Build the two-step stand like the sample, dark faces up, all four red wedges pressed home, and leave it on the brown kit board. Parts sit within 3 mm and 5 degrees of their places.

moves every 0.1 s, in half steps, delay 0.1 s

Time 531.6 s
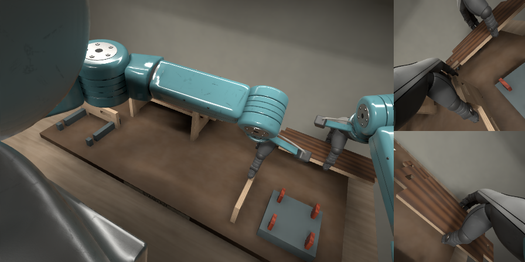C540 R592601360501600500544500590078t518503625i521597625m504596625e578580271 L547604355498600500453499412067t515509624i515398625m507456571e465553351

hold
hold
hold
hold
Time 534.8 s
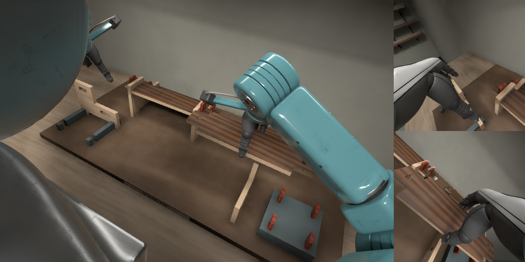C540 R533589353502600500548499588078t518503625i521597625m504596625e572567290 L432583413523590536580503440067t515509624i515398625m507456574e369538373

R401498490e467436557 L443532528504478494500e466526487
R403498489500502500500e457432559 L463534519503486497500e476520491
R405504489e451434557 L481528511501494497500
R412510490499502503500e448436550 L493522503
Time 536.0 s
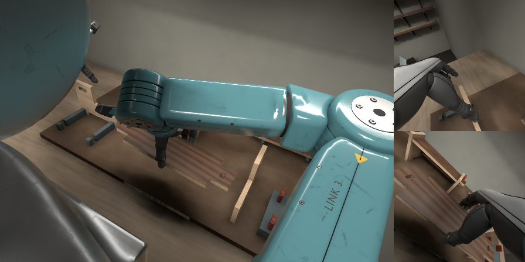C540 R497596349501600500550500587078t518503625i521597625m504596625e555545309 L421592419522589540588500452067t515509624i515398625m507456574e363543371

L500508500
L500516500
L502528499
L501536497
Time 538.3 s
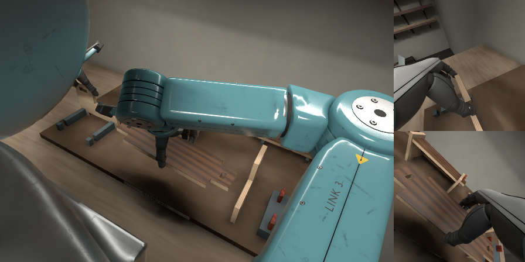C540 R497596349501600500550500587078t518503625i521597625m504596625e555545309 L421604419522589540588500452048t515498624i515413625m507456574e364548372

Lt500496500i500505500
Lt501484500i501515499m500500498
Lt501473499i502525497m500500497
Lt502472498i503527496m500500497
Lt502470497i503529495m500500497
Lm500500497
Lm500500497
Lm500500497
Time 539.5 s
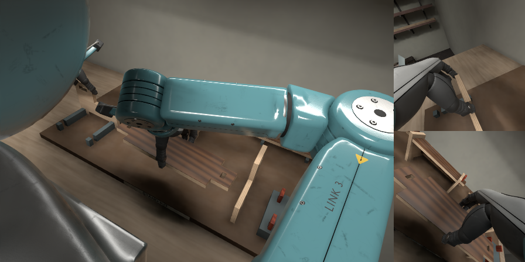C540 R497596349501600500550500587078t518503625i521597625m504596625e555545309 L421602419522589541588500452045t515495625i516415625m507456565e364547372

L503466497500504500500e496484495
L508464494499512498500e493482490
L517470488501520497500
L526482484501530497500
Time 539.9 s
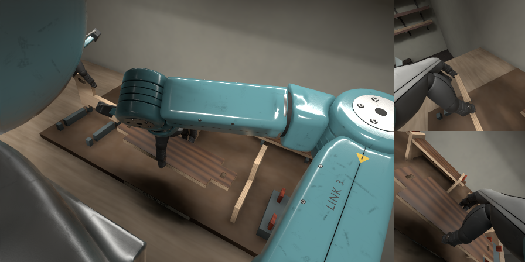C540 R497596349501600500550500587078t518503625i521597625m504596625e555545309 L423595417526589539584500445045t515495625i516415625m507456563e362544371

L533490481500538496500
L536494477502544495500
L539498475502548495500
L541502475501548493500
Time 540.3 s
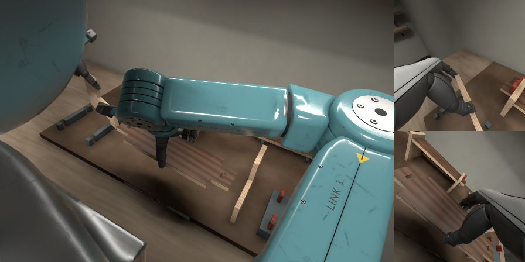C540 R497596349501600500550500587078t518503625i521597625m504596625e555545309 L431593412539587529562498422045t515495625i516415625m507456563e357546367

L541502475499548494500
L542500476502550495500
L542500476502550495500
L540500477501548493500
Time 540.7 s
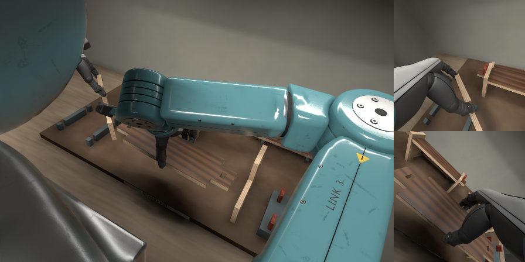C540 R497596349501600500550500587078t518503625i521597625m504596625e555545309 L441593406550585513530497405045t515495625i516415625m507456563e352549364

L542500476501548493500
L542500476501548493500
L542500476502548495500
Re498500501 L543500478502548495500e503494503
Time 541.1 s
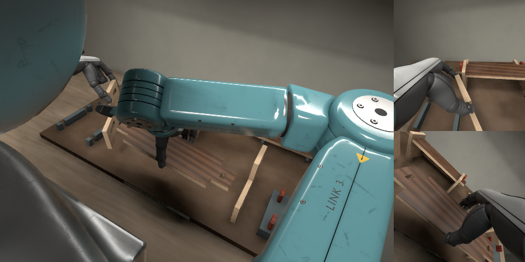C540 R497596349501600500550500587078t518503625i521597625m504596625e555545309 L451594400555583495494498400045t515495625i516415625m507456563e350550362

L543502478499546494500
L543502478499544494500
L539508480502540495500
L532516483503530497500
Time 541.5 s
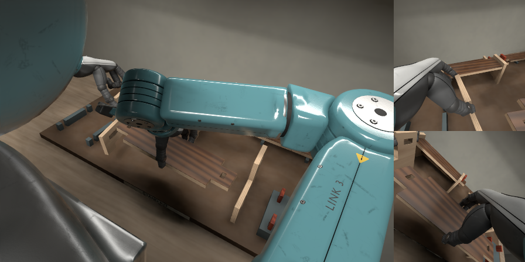C540 R497596349501600500550500587078t518503625i521597625m504596625e555545309 L460594395554581477461499408045t515495625i516415625m507456563e353549365

L525522487501520497500
L517526490499510498500
L510524493500504500500t503471497m500499499
L505516496
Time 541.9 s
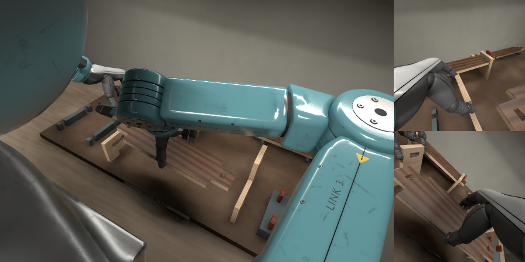C540 R497596349501600500550500587078t518503625i521597625m504596625e555545309 L464600393552581472453500412045t515495625i516415625m507456563e357550368

L503508497
hold
L500500500
hold
hold
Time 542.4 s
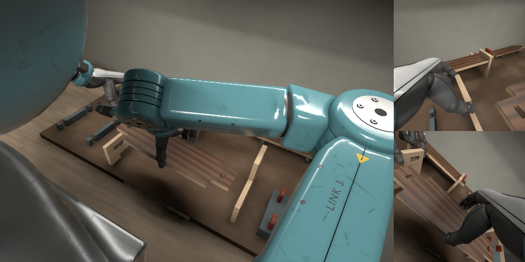C540 R497596349501600500550500587078t518503625i521597625m504596625e555545309 L464601392552581472452500412046t515496625i516415625m507455562e357550368

R500506500 L500504500498500501500
R498518501e496492502 L501508502
R498532501e496492502 L500512504497500499500e504498505
R500542500503502501500e497508503 L500514504
R500550500e498522505 L501512502
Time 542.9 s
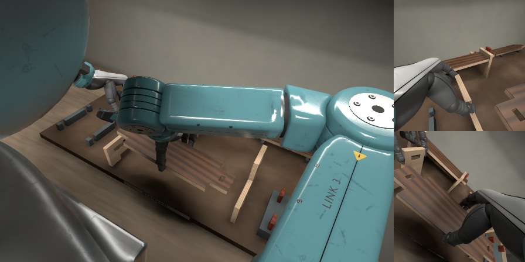C540 R497601349501600500550500587078t518503625i521597625m504596625e554545310 L464603393552580471452499412046t515496625i516415625m507455562e358550368

R500556500501500502500 L500512500
R498554501501500502500 L498510501
R498548501 L498512501
R495538504501500502500 L500512500
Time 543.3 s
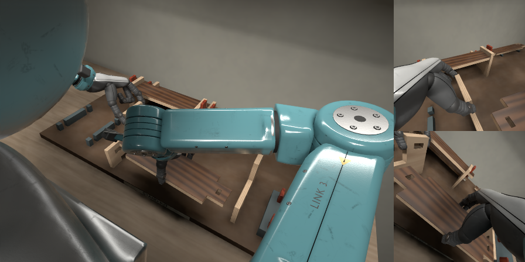C540 R496613349500600501550499586078t518503625i521597625m504596625e554552311 L464604393553580471452499412046t517496625i516416625m507455562e358551369

R494528505 L500512500
R492516506
R492510506
R494506505
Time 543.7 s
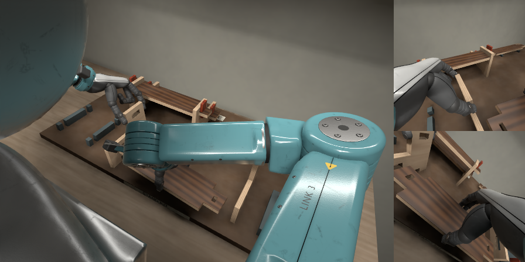C540 R495618350499600501550499586078t518503625i521597625m504596625e552555312 L464605393553580471452500412046t518496625i517416625m507455562e358551369

R495504504
hold
hold
hold
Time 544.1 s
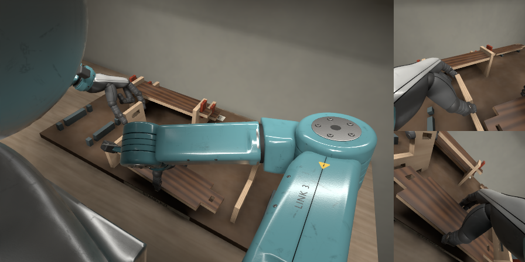C540 R494619351499600501550499586078t518503625i521597625m504596625e552556313 L464605393553580471452500412046t518496625i517416625m507455562e358551369

R500496500499500498500
R496494502
R495494504498500496500
R494496505
R495498502
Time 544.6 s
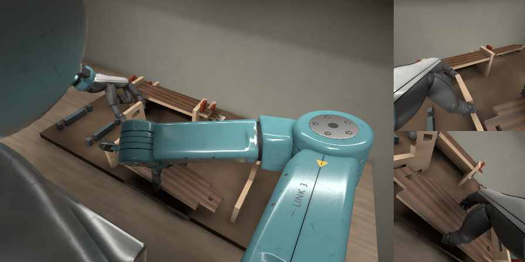C540 R493618351501600500550499586078t518503625i521597625m504596625e550555314 L464605393553580471452500412046t518496625i517416625m507455562e358551369

R496502500 Lt499470497i501528496
hold
R496502500499500498500
R495500502
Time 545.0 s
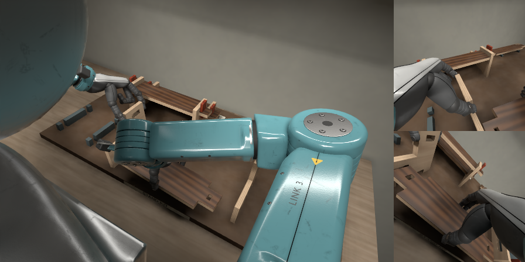C540 R492618351501600500550499586078t518503625i521597625m504596625e549555315 L464605393553580471452500412046t517496625i516416625m507455562e358551369

R495498502497498497500
R495492504496498495500e488484508
R494486507495498494500
R494484511494498492500
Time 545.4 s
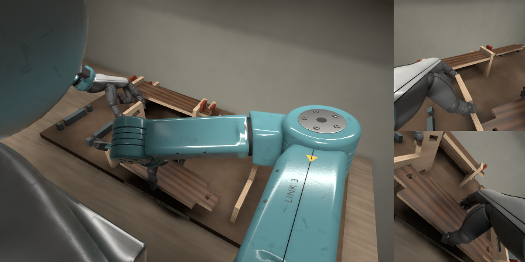C540 R491617351504600498550499587078t519504625i521597625m504596625e546553316 L464605393553580471452500412046t517496625i516416625m507455562e358551369

R492484512493496490500
R495486509496496491500
R496490506498498495500
hold
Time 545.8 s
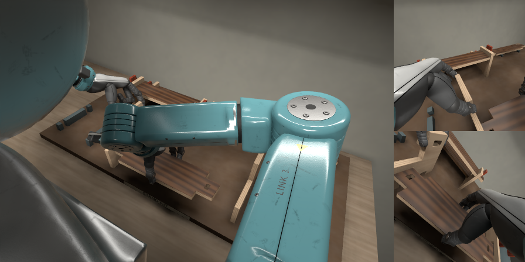C540 R490614353511599494548500588078t519504625i521597625m504596625e542551318 L464605393553580471452500412046t517496625i516416625m507455562e358551369

R499498503
hold
Lt498470497
R501500502499500498500
R500498504499498498500
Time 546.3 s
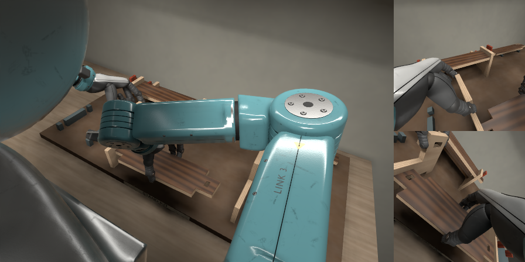C540 R490614353512599494548500588078t519503625i521597625m504596625e542551318 L464605393553580471452500412046t517496625i516416625m507455562e358551369

R497496508497498499500
R494496511497496497500
R491496513497496497500
R486498513
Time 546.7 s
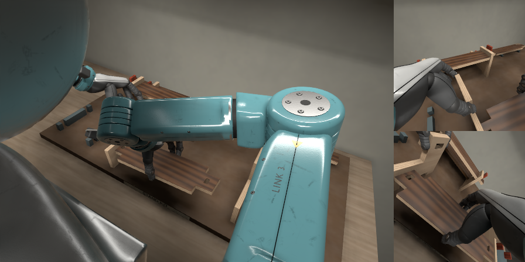C540 R489613355514599492546501589078t519503625i521597625m504596625e540550319 L464605393553580471452500412046t517496625i516416625m507455562e358551369

R482500513500498500500
R481502511
R483502510
R488504508
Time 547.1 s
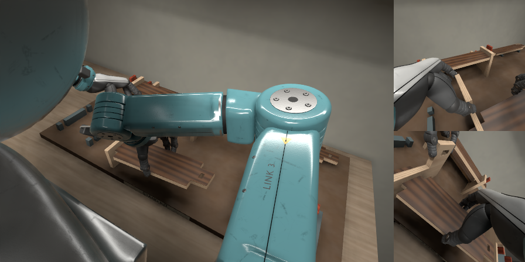C540 R485613357514599492545501589078t519504625i521597625m504596625e536551321 L464605393553580471452500412046t517496625i516416625m507455562e358551369

R494504505501500502500e496514502
R499506503502500504500
R503508501502500505500
R503508501502500505500
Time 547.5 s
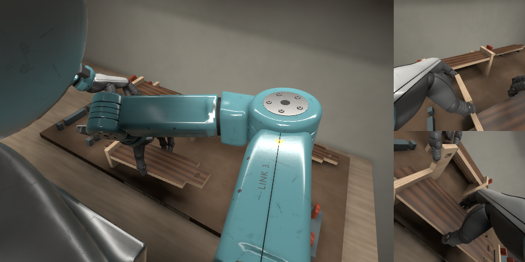C540 R484615358513599493545501589078t519503625i521597625m504596625e537553321 L464605393553580471452500412046t517496625i516416625m507455562e358551369

R502504499502500505500
R500502500
hold
hold
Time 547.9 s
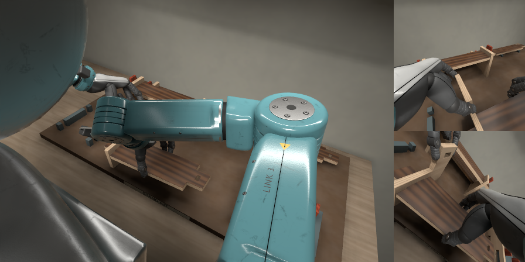C540 R484616358510599494545501589078t518504625i521597625m504597625e538554320 L464605393553580471452500412046t517496625i516416625m507455562e358551369

hold
Rt498502500i500494501m500493500
Rt500499500i500499500m500499500 Lt497470497
Ri500501500m500501500
Rt500501500i500502500m500502500
Rt500499500i500503500m500503500
Rt500498500i500503500m500503500 L498514501
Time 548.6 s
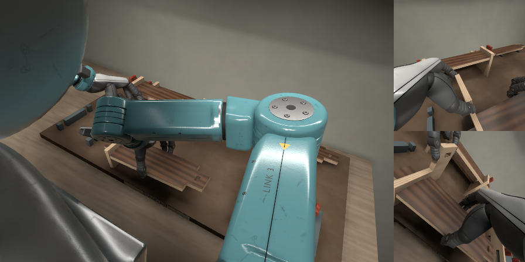C540 R484615358510599494545501589083t518501624i521599625m503599625e538554320 L464604393553580471452500412046t516496625i516416625m507455562e358551369

R501502502t499489499i500506499m500508500
Rt498487498i500506499
Rt498490499
Rt498496499i500501500m501501500
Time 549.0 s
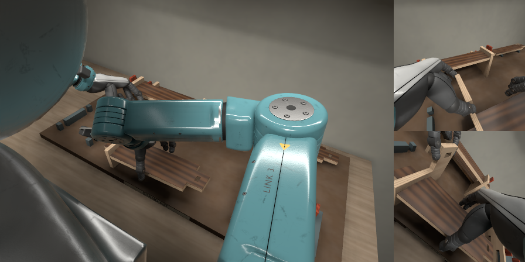C540 R484616358510599494545501589096t517488623i521606624m503606625e538554320 L464605393553580471452500412046t516496625i516416625m507455562e358551369

hold
Rt499502501i500496502
R501496502t499504501i500495502
R501488502t500509502i499492502m500497500
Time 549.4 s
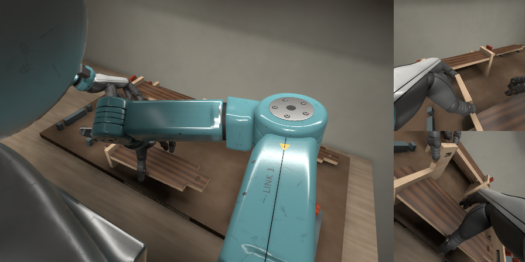C540 R484615358510599494545501589096t515490624i521603625m504606625e538554320 L464605393553580471452500412046t516496625i516416625m507455562e358551369

R503472501t500502501i500499500
R505454498m500497500
R515436493
R525420493e522442481
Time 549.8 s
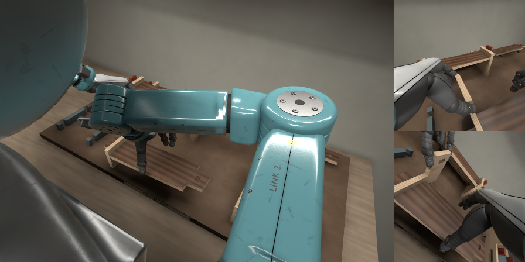C540 R486606357509599494545501589096t515492624i521602625m504603625e540549319 L464605393553580471452500412046t516496625i516416625m507455562e358551369

R543418498e536426468
R559428504500500500500e549436458
R578450517501502502500
R594472532502502504500
